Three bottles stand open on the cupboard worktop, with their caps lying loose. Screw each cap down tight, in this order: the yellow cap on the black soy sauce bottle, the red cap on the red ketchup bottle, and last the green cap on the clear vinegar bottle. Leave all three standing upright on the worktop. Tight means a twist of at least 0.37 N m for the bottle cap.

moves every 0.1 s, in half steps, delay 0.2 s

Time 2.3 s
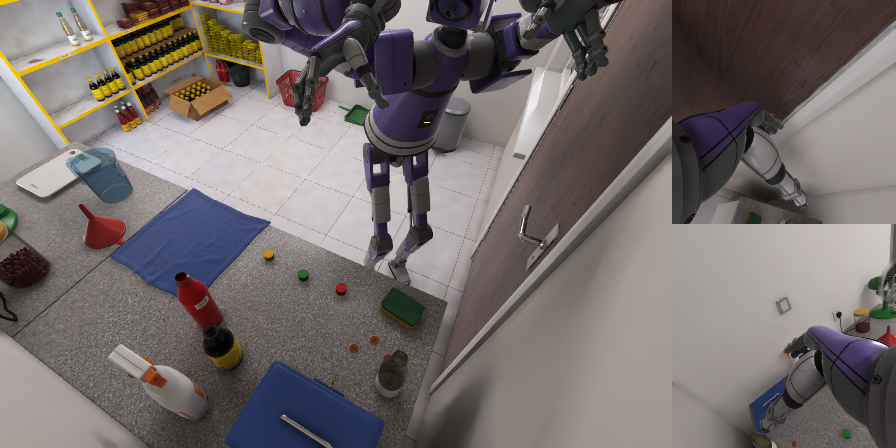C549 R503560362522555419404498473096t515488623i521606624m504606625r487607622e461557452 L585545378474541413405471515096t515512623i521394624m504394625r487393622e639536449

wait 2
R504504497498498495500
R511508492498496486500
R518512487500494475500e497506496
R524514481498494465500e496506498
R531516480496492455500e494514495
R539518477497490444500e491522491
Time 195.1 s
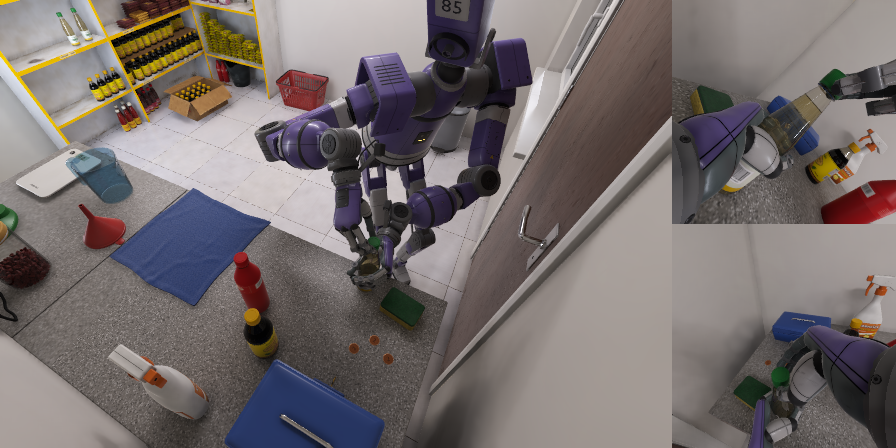C549 R520639359552583478460500408027t509527623i524569626m508568626r490543556e457632442 L511668354411514456455500590001t515465622i522441624m504456620r488449619e607661432

Rt503499501r500499506 Lt500488497
Rm499498500r500500504 Li499505499m501500500
hold
Rr500500501
Rr500500501 Lm500502499
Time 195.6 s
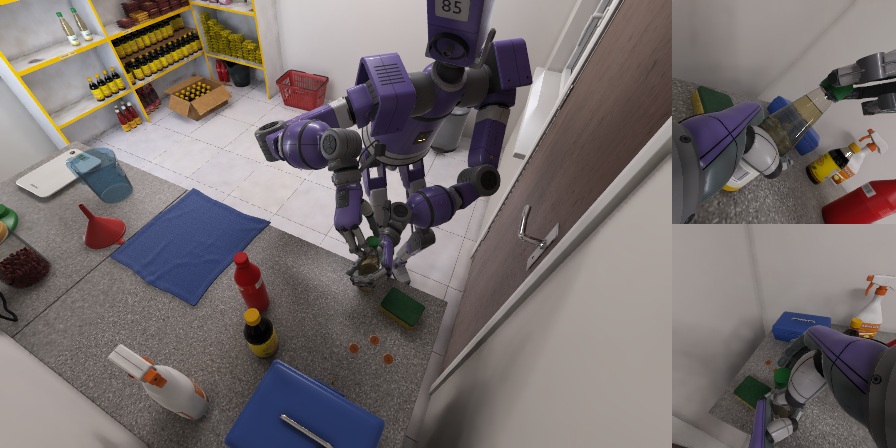C549 R520639359551583478460500408037t515521624i524573626m507573625r490540565e457632442 L511668354412514455455500589003t514465623i521441624m505454621r488448620e607661432

hold
R497492501t500495500i500505500m500505500 Lt500494498i500503499m500501499r500502499
R492478503t500489500i500511500m500511500 Lt500499500i500499500m500499500r500501500
R487462504t500484500i500516499m500516500 L502500501t500501500m500498501r500499500
R480450503 L504500502i500498500m500497501r500498500
R475438500 Lt500500499i500498500m500497501r500497500
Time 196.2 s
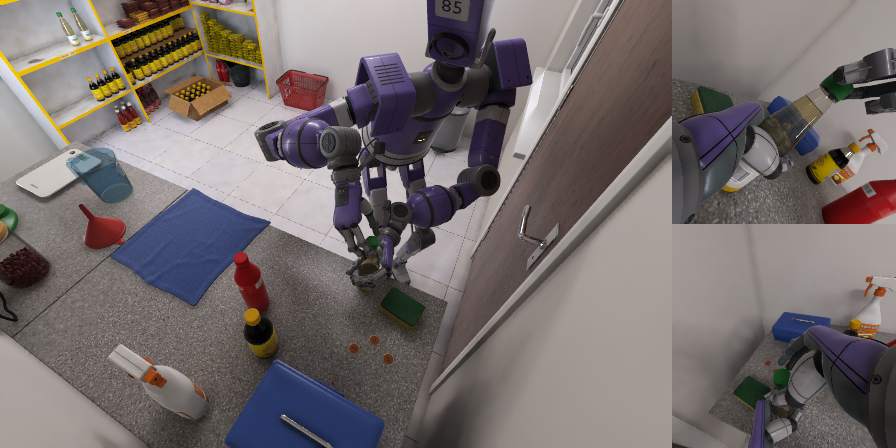C549 R519636359552583478460500408051t515514624i524580626m506580625r490540566e457631441 L511668354412514455455500589006t514468623i521440624m505454620r487448620e607661432

R466428496500498500500i500502500 L503500499t500500499i500498500m500497500r500497500
R450432492500490500500 L502500501t500508500i500490501m500485502r500491500
R429446490500480500500 L502500501t501516501i500482501m500476503r500478501
R413460489500474500500 L502500501t501524501i500474500m500472503r500475502
R411472489500472500500 L502500501t501520501i500479500m499475502r500481502
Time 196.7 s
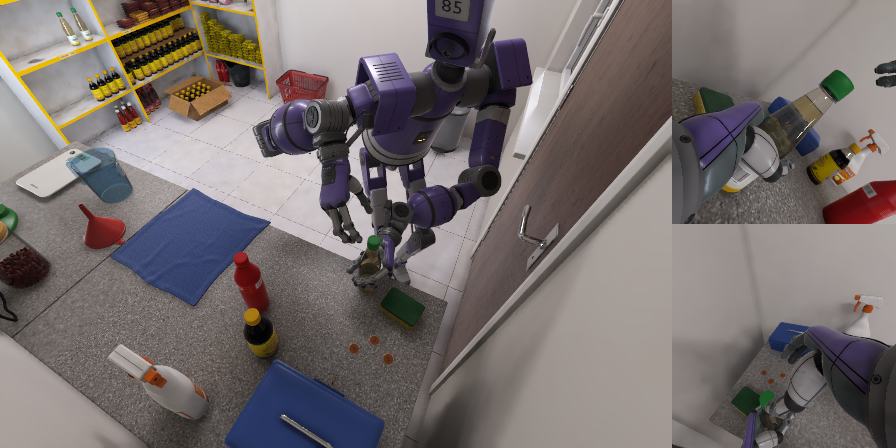C549 R510620358552583480464500407070t515504624i524589625m506589625r490540566e457627439 L512668354412514455455500589021t514474623i521432625m505444622r487440620e608661432

R428480491500476500500 L504500502t500517501i500484500m499479501r500481500
R447486493500482500500 Lt500514501i500490501m499481501r500482500
R471492496499490502500 L502500501t500508500i500493500m500487500
L502500501i500498500r500493500e505496496
L504500502
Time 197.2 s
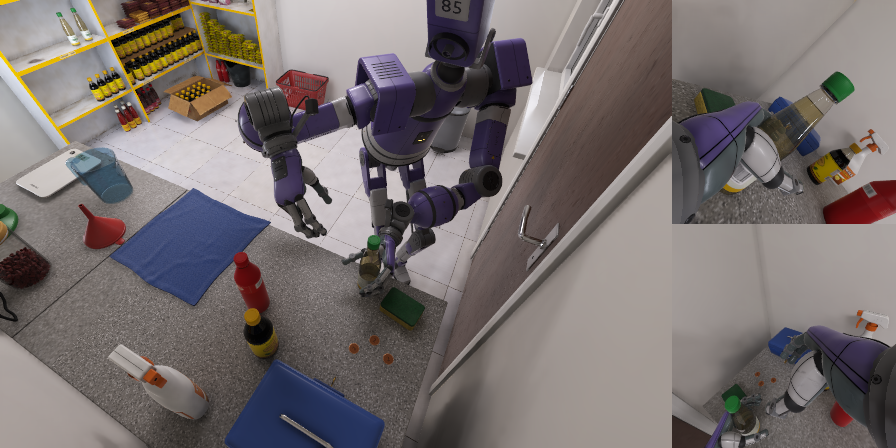C549 R492614357556582491484501401070t515504624i524589625m506589625r490540566e457626438 L513668355412514456455500589085t515504625i521402626m504406626r487405622e609661432

R500500500
L505500503
L509498505
L523496512
L541492521
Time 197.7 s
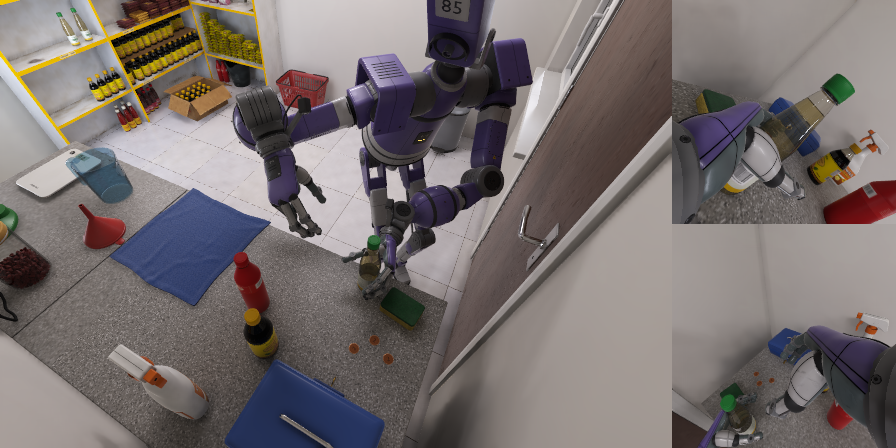C549 R491614357556583492485500401070t515504624i524589625m506589625r490540566e457626438 L514668355412514455455500589088t515504624i521401626m504402625r487402622e611661432

L556488527e566510503
L559486529e571506503
Re497492505 L550472529500498500500e559498499
L537448528501494498500e540488492
L523418525502490496500e518476482
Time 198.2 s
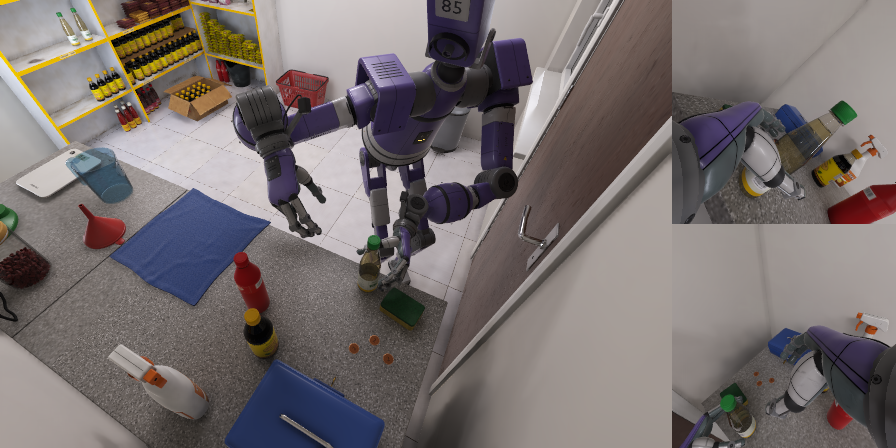C549 R491614357556583492485500401070t515504624i524589625m506589625r490540566e457626439 L526665361412514455455500589088t515504624i521401626m504402625r487402622e626663433

L515400524504486493500e500466475
L509390525504486493500e492444460
L507386526504488493500e493410444
L506392523504490493500e496386439
L504394522505492494500e495370445
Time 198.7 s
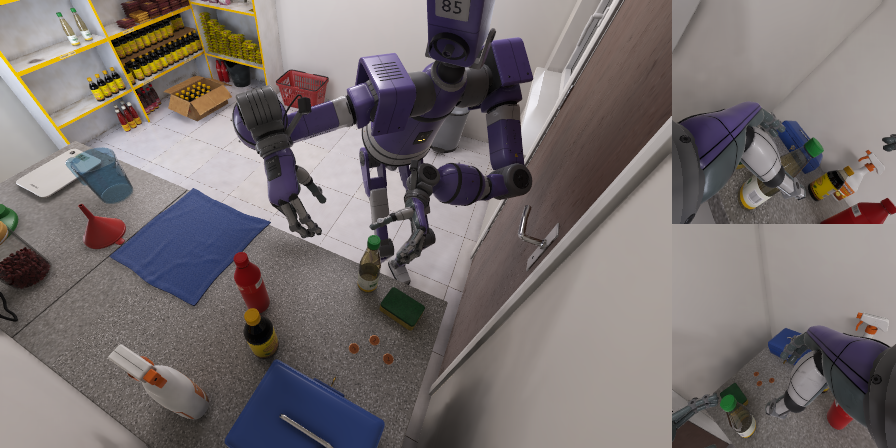C549 R491614357556583492485500401070t515504624i524589625m506589625r490540566e457625439 L532642368418519447446500584088t515504624i521401626m504402625r487402622e628651424

R500500500 L503410520505494494500e494380461
L502434514503494495500e492406476
L503460508502496496500e498440487
Le500474496
hold
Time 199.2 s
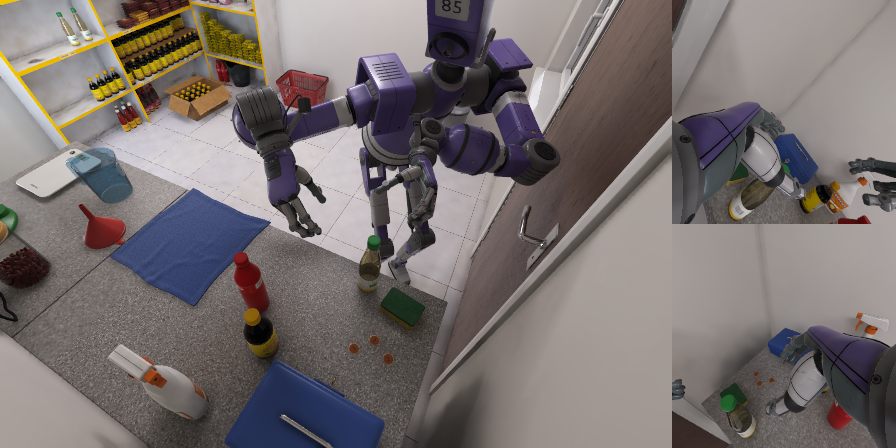C549 R491614357556583492485500401070t515504624i524589625m506589625r490540566e457625439 L533620372423526442440500580088t515504624i521401626m504402625r487402622e626625415

hold
L500500500
hold
hold
hold
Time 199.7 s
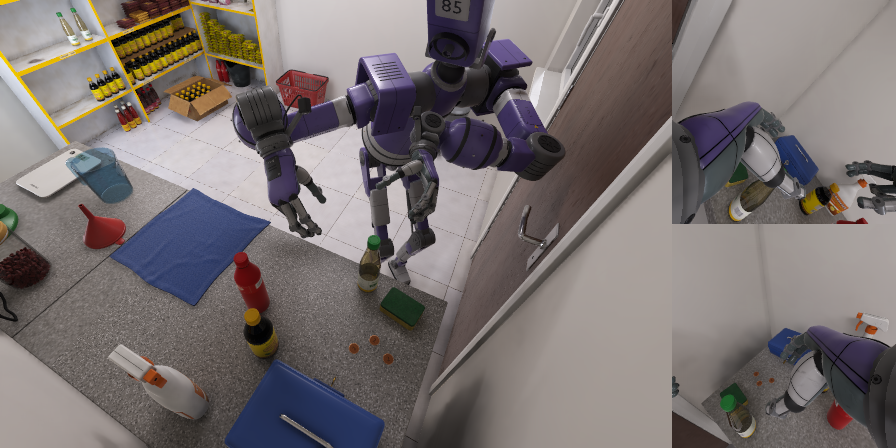C549 R491614357556583492485500401070t515504624i524589625m506589625r490540566e457625439 L533619373423526442440500580088t515504624i521401626m504402625r487402622e627624415

hold
hold
hold
hold
hold
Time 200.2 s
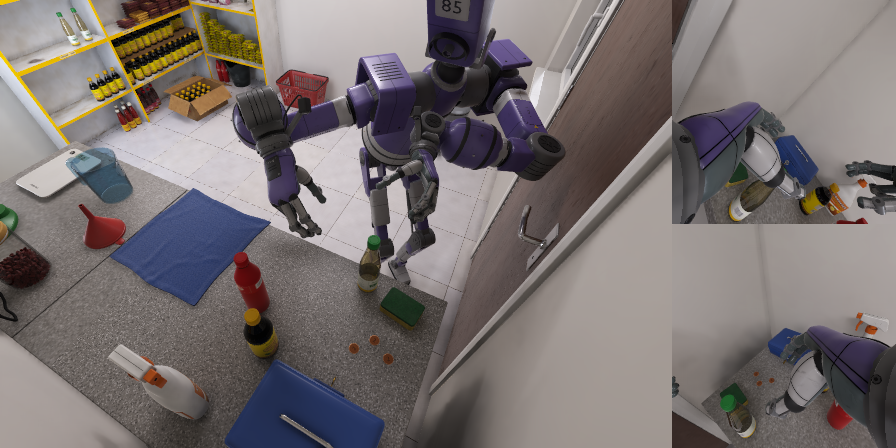C549 R491614357556583492485500401070t515504624i524589625m506589625r490540566e457625439 L533619373423526442440500580088t515504624i521401626m504402625r487402622e627624415

done
